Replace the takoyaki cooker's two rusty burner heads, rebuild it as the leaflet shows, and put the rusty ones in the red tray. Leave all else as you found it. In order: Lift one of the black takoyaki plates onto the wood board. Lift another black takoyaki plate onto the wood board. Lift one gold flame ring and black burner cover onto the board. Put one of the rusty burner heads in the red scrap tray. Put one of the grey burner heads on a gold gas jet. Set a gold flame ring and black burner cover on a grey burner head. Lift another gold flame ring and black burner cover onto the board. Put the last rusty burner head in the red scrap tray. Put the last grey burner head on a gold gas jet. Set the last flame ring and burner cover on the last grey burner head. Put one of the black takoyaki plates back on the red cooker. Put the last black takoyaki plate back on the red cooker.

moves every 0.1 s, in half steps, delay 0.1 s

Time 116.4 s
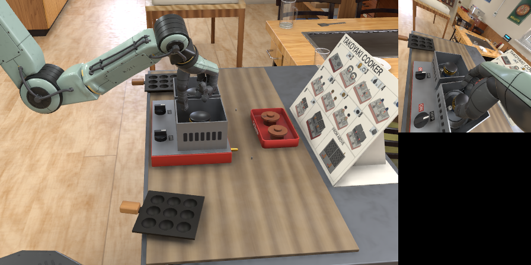C532 R497638515493600505561500579055t519519649i531593650m508593650r487548580e408617488

R453498531516524523500t500498500i500499500m500499500r499500500
R451498529516524523500t500499500i500498500m500498500r500500501
R451498529514524523500t500501500i500499500m500499500r500500501
R451498529514524525500t501516497i499493499m500494498r500500498
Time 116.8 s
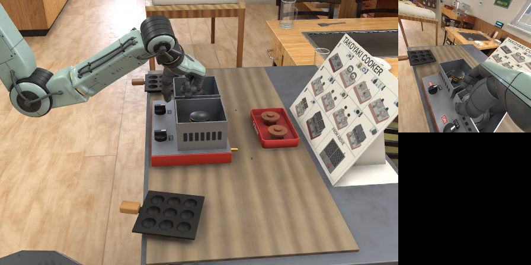C532 R485637523477595521576504564043t519524649i531586650m508586650r486548580e400620489

R451500529516524525500t500501500i500499500m500499500r500500499
R453500529516524523500t500501500
R453500529516524523500t499494501r500500501
R453502531516524523500
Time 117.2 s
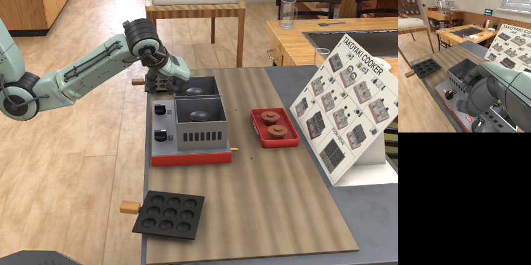C532 R473636530466587537586512550035t520530648i530583650m508584649r486548579e391623489

R455504532516524523500
R457508532514524523500
R461512534514524523500
R465514535516524523500
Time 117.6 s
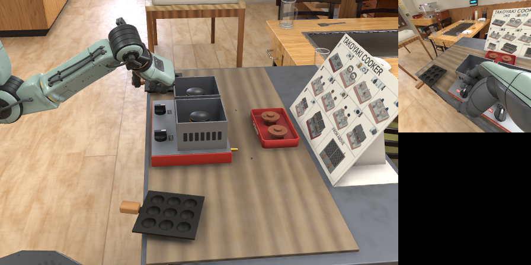C532 R463637538461575554591523535038t519528648i531584650m508584650r486548580e380625490

R465518537516524523500
R469522537516524523500
R472524539516524523500
R476528540516526523500
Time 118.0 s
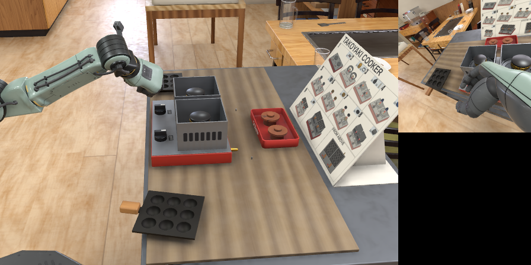C532 R455640547461560569591536521038t519528648i531584650m508584650r486548580e369626490

R478532544516526523500
R480534544514524523500
R482536546514524521500
R484538546516526521500
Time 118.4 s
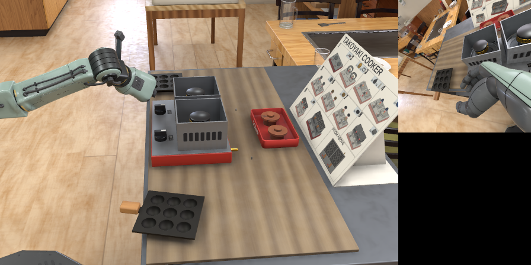C532 R450646557466545583586550509038t519528648i531584650m508584650r486548580e360626488

R482538546516526523500
R482536546514526523500
R482536546514526523500
R484536548516526521500
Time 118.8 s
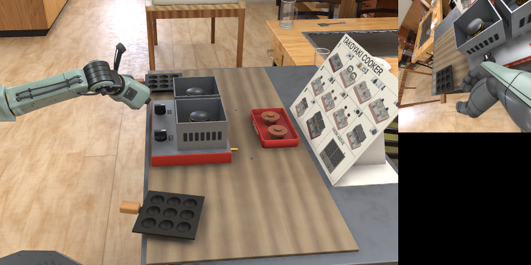C532 R447654568476529593577564500038t519528648i531584650m508584650r486548580e353626485

R482538548516526521500
R482538548514526523500
R482536548514524523500
R482536548514524523500
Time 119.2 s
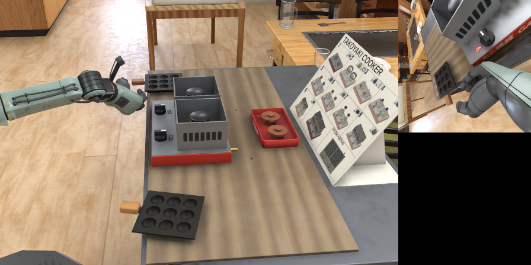C532 R444661579491515599564577494038t519528648i531584650m508584650r486548580e351625482

R482536548514526523500
R483536550514526521500
R483534552514524521500
R491524553511516515500
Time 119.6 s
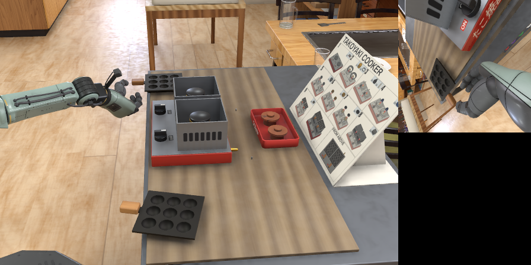C532 R441668588507504600550586493038t519528648i531584650m508584650r486548580e354625480

R499512550505508508500
R503504530500504504500
R501502510
R500500502
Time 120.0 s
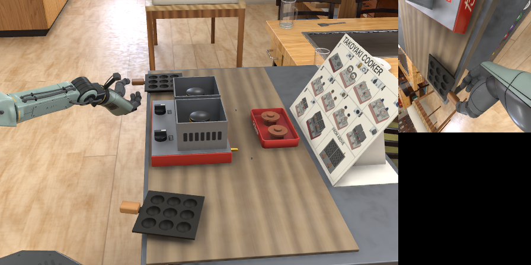C532 R440672600518499598541591494038t519528648i531584650m508584650r486548580e359626483

hold
hold
hold
R504496516
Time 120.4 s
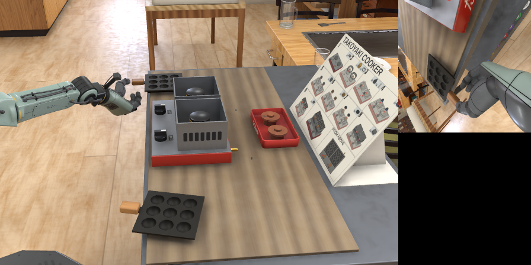C532 R440672600518499598541591494038t519528648i531584650m508584650r486548580e359626483

R505494532
R506496538
R505498536
R507498533
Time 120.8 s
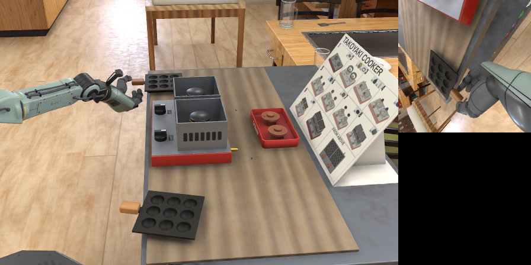C532 R440672605518499598541591494038t519528648i531584650m508584650r486548580e362626486

R505500528
R502498516
hold
hold
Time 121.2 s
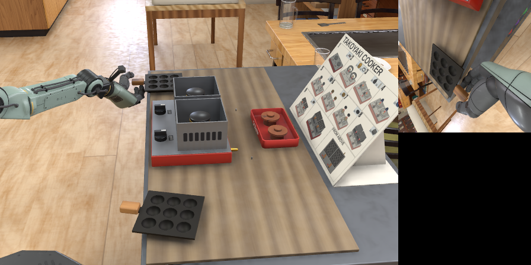C532 R441671611518499598541591494038t519528648i531584650m508584650r486548580e365626491

R504500500500502500500t500501500i500499500m500499500
R508498499t500505500i500495500m500495500
Rt500508500i500492500m500492500
Rt500510500i500490500m500490500
